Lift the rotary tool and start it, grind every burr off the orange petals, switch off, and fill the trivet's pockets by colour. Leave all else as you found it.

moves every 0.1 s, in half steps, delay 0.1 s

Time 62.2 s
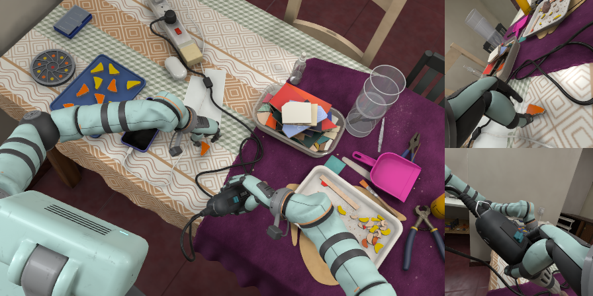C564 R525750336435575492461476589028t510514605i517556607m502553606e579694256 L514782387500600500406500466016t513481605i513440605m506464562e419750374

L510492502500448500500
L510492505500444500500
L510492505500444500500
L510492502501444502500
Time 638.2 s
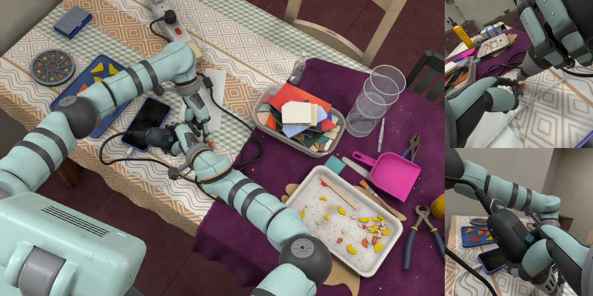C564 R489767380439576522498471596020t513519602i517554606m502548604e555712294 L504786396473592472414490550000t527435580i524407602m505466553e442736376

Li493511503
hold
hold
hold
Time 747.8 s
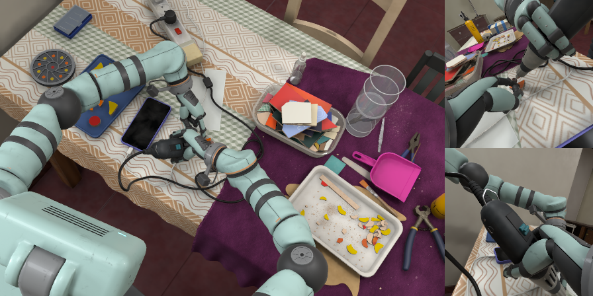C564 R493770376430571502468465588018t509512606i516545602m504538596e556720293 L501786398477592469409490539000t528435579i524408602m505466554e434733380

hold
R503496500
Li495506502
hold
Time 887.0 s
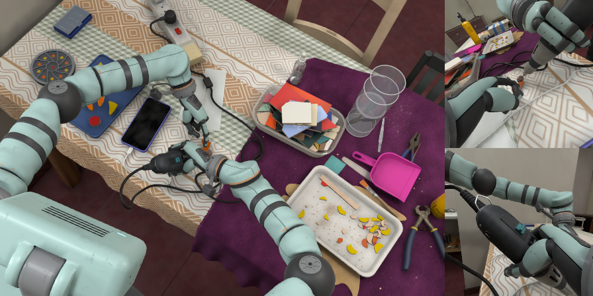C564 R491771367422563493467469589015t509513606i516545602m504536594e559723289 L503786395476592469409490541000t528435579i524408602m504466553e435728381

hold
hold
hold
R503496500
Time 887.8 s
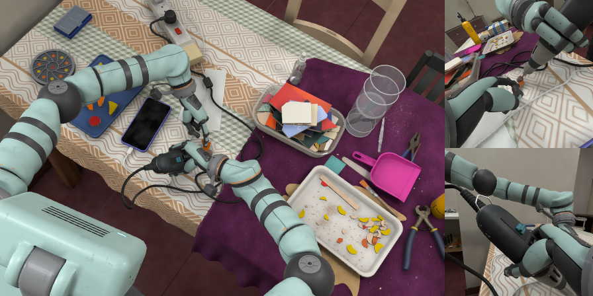C564 R492771367422562492466469589015t509513606i516545602m504536594e559723289 L503786395476592469409490541000t528435579i524408602m504466553e435728381

hold
hold
hold
Li493511504
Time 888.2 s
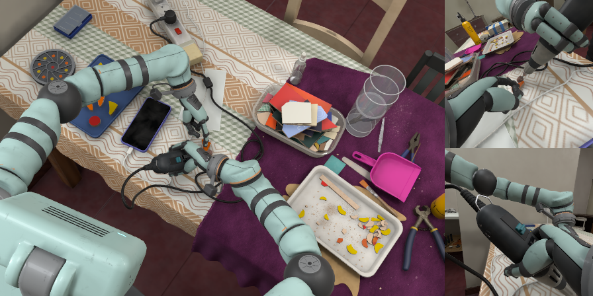C564 R492771367422562492466469589015t509513606i516545602m504536594e559723289 L503786395476592469409490541000t528435579i524408602m504466553e435728381

R502496499500498500500
hold
R502494499500496500500
hold
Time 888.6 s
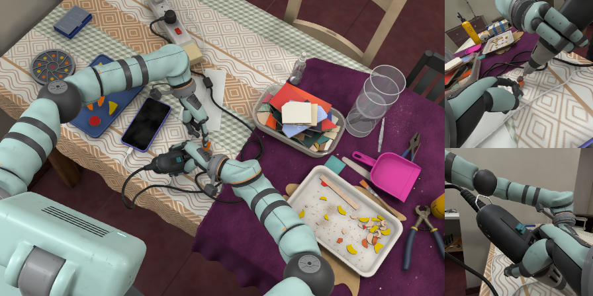C564 R492771367422562491465469588015t509513606i516545602m504536594e559722289 L503786395476592469409490541000t528435579i524408602m504466553e435728381

R502496499 Li493512503
hold
hold
Li493511502
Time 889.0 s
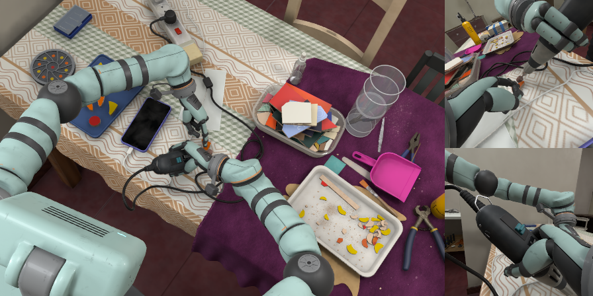C564 R492770366422562490464469588015t509513606i516545602m504536594e559722289 L503786395476592469409490541000t528435579i524408603m504466553e435728381

R503496500502498499500
Li494510502
R502496499499498498500
hold
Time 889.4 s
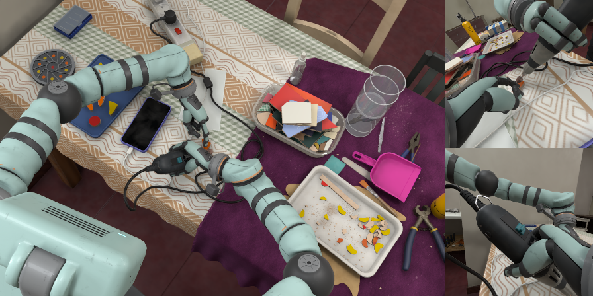C564 R492771366423563490463469588015t509513606i516545602m504536594e559722290 L503786395476592469409490541000t528435579i524408602m504466553e435728381

Li493511503
hold
hold
R502496499500498500500
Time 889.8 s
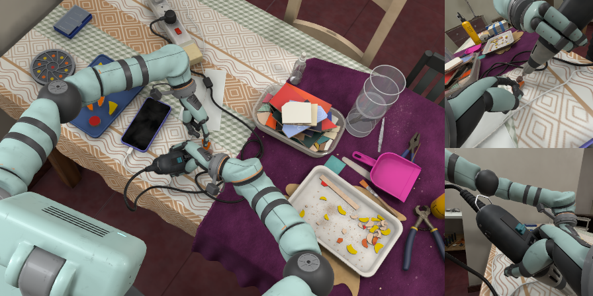C564 R492771366423563489463469588015t509513606i516545602m504536594e559722290 L503786395476592469409490541000t528435579i524408602m504466553e435728381

hold
hold
Li493512504
hold
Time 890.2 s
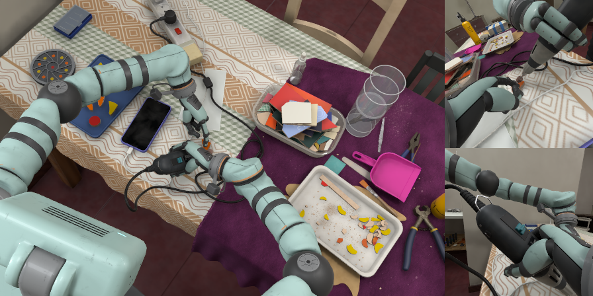C564 R492771366423563489462469587015t509513606i516545602m504536594e558722290 L503786395476592469409490541000t528435579i524408602m504466553e435728381

Li493511504
R503498500500498500500
hold
R502496499
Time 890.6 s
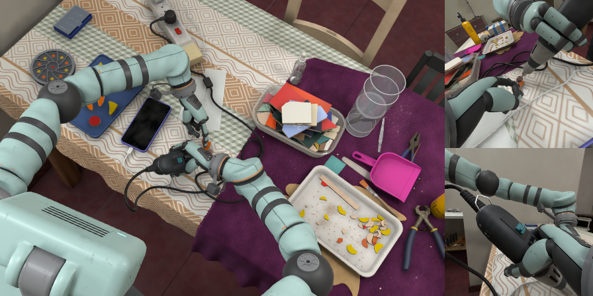C564 R493771366423563488462469587015t509513606i516545602m504536594e558722290 L503786395476592469409490541000t528435579i524408602m504466553e435728381

Li493512503
R502496499500498500500
hold
Li493511502
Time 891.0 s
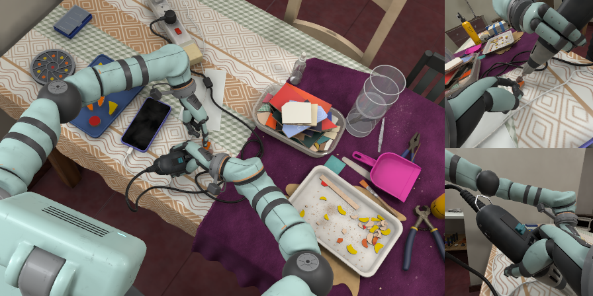C564 R493771366423562488461469587015t509513606i516545602m504536594e558722290 L503786395476592469409490541000t528435579i524408602m504466553e435728381

Li493509502
Li493510502
R502496499502498499500
hold
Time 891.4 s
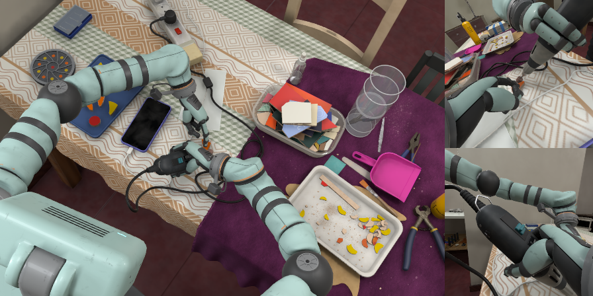C564 R493771366423562488461469587015t509513606i516545602m504536594e558722290 L503786395476592469409490541000t528435579i524408602m504466553e435728381

R503496500500498500500
Li493511503
hold
hold
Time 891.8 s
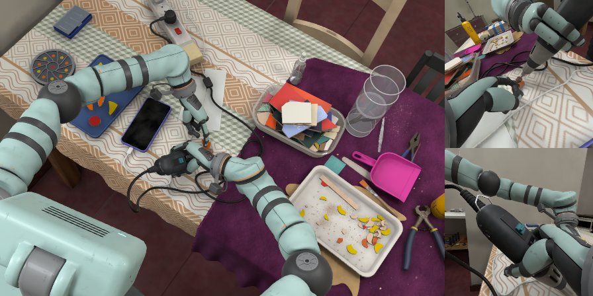C564 R493771366423563487460469586015t509513606i516545602m504536594e558722290 L503786395476592469409490541000t528435579i524408602m504466553e435728381

R502496499500498500500
Li493512503
Li493512504
hold
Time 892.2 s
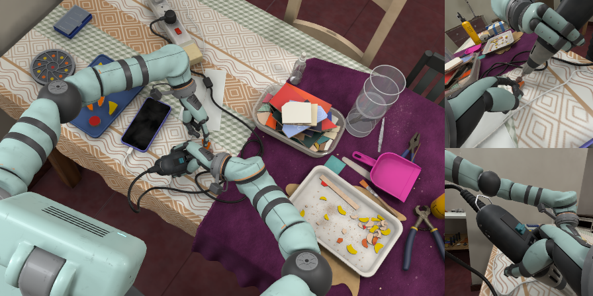C564 R493771366423562487460469586015t509513606i516545602m504536594e558722290 L503786395476592469409490541000t528435579i524408602m504466553e435728381

hold
R502496499500498500500 Li493511503
hold
hold
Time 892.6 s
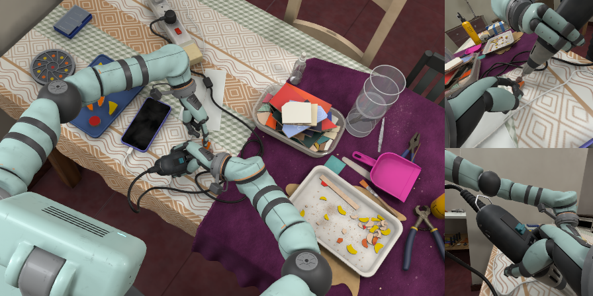C564 R493771366423562486459469586015t509513606i516545602m504536594e558722290 L503786395476592469409490541000t528435579i524408602m504466553e435728381

hold
hold
hold
R502494499500498500500
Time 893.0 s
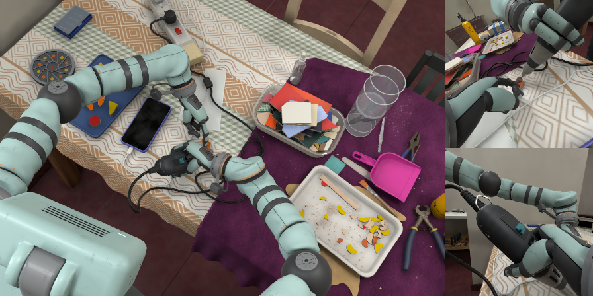C564 R493771366423562486459469586015t509513606i516545602m504536594e558722290 L503786395476592469409490541000t528435579i524408602m504466553e435728381

hold
hold
R503496500502498499500
hold
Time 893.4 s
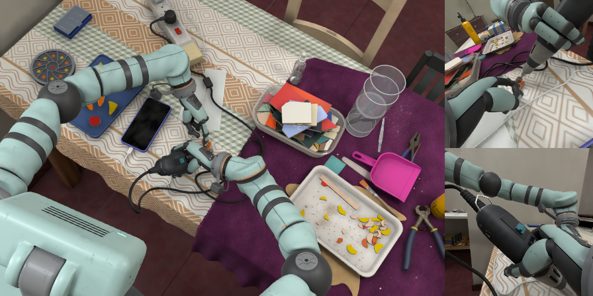C564 R493770366423562486459469586015t509513606i516545602m504536594e558722290 L503786395476592469409490541000t528435579i524408602m504466553e435728381

R502496499499498498500
hold
Li493510502
hold
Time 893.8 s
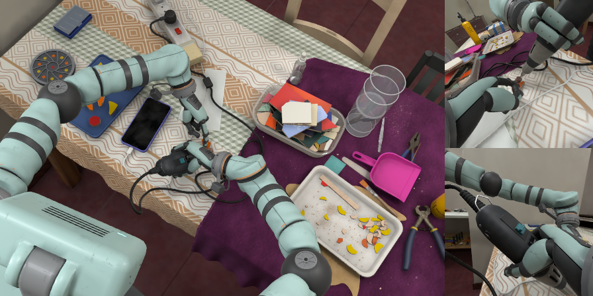C564 R494770366424563485458469585015t509513606i516545602m504536594e558722291 L503786395476592469409490541000t528435579i524408602m504466553e435728381

hold
hold
R503498500500498500500 Li493511503
Li493512503
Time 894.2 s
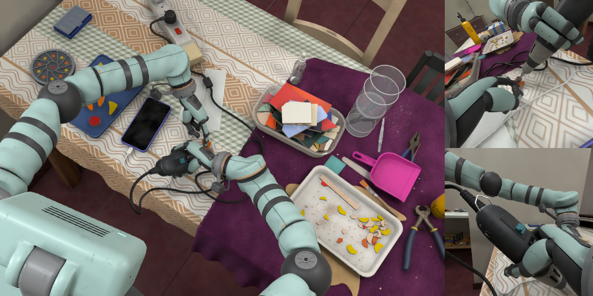C564 R494770365424563485458469585015t509513606i516545602m504536594e558722291 L503786395476592469409490541000t528435579i524408601m504466553e435728381

hold
hold
hold
hold
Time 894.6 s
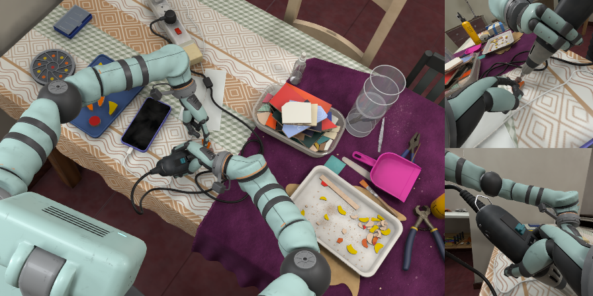C564 R494771366424563484457469585015t509513606i516545602m504536594e557722291 L503786395476592469409490541000t528435579i524408602m504466553e435728381

Li493511504
R502496499500498500500
Li493512504
Li493512503
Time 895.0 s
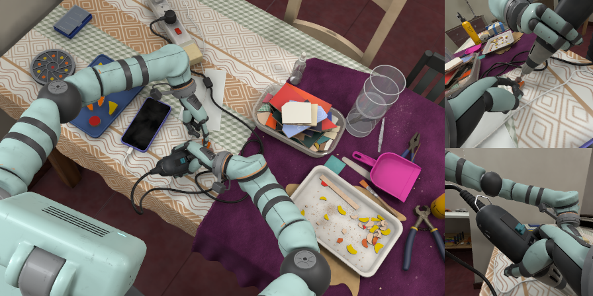C564 R494771365424563484456469585015t509513606i516545602m504536594e557722291 L503786395476592469409490541000t528435579i524408602m504466553e435728381

Li493511503
hold
hold
R500496500500498500500
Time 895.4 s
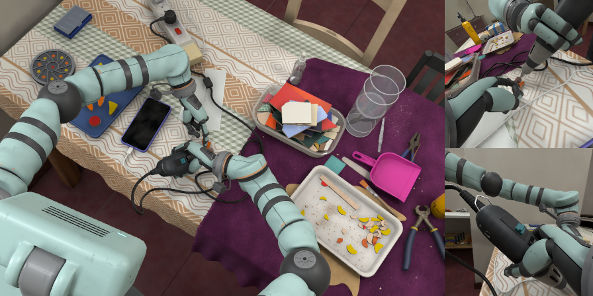C564 R494771365424562484456469585015t509513606i516545602m504536594e557722291 L503786395476592469409490541000t528435579i524408602m504466553e435728381

hold
R503496500
hold
hold
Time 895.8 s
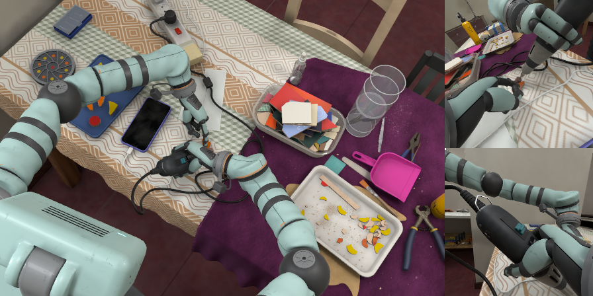C564 R494771366424562483456469584015t509513606i516545602m504536594e557722291 L503786395476592469409490541000t528435579i524408602m504466553e435728381

Li494510502
hold
R502496499500498500500
Li493511503
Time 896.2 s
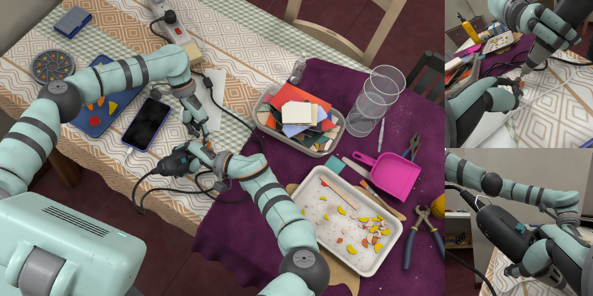C564 R494771366424562483456469584015t509513606i516545602m504536594e557722291 L503786395476592469409490541000t528435579i524408602m504466553e435728381

hold
Li493512503
hold
hold
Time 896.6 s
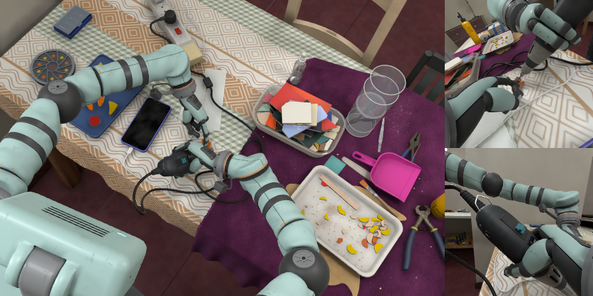C564 R494771365424562483455469584015t509513606i516545602m504536594e557722291 L503786395476592469409490541000t528435579i524408602m504466553e435728381

hold
R502496499502498499500
hold
Li493512504
